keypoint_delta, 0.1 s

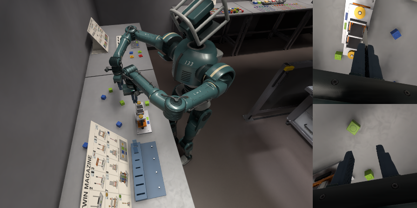R -271 750 862, 1 100 1, 7 -1 100, 40. L -137 663 629, 0 100 -1, -98 -1 -18, 3. Base. Camera 919, -1 74 67, 100 1 0

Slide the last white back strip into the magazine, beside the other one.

L500506500505500501496500499 B500500500
